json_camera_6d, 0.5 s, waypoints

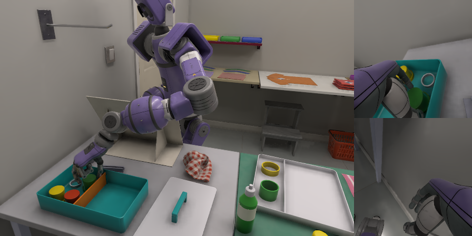R -240 136 1444, 38 83 40, -92 38 8, 30, tips 15 24 124, 21 69 126, 4 69 125, -12 70 122. L -304 205 808, -2 92 40, 88 -17 44, 32, tips 14 -14 124, 14 -79 125, 7 -44 64, -10 -43 56. Base. Camera 1388, 2 -92 -40
{"right": {"position": [-0.240, 0.136, 1.444], "rotation": [0.088, 0.400, -0.912, -0.920, 0.383, 0.080], "gripper": 0.030, "thumb": [0.015, 0.024, 0.124], "index": [0.021, 0.069, 0.126], "middle": [0.004, 0.069, 0.125], "ring": [-0.012, 0.070, 0.122]}, "left": {"position": [-0.304, 0.205, 0.808], "rotation": [-0.469, -0.366, 0.804, 0.883, -0.169, 0.438], "gripper": 0.032, "thumb": [0.014, -0.014, 0.124], "index": [0.014, -0.079, 0.125], "middle": [0.007, -0.044, 0.064], "ring": [-0.010, -0.043, 0.056]}, "base": [0.000, 0.000, 0.000]}

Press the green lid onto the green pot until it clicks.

{"right": {"position": [-0.240, 0.136, 1.444], "rotation": [0.088, 0.400, -0.912, -0.920, 0.383, 0.080], "gripper": 0.030, "thumb": [0.015, 0.024, 0.125], "index": [0.021, 0.069, 0.126], "middle": [0.004, 0.069, 0.125], "ring": [-0.012, 0.071, 0.122]}, "left": {"position": [-0.304, 0.195, 0.804], "rotation": [-0.469, -0.366, 0.804, 0.883, -0.168, 0.439], "gripper": 0.032, "thumb": [0.015, -0.014, 0.124], "index": [0.015, -0.080, 0.125], "middle": [0.007, -0.044, 0.073], "ring": [-0.010, -0.041, 0.065]}, "base": [0.000, 0.000, 0.000]}
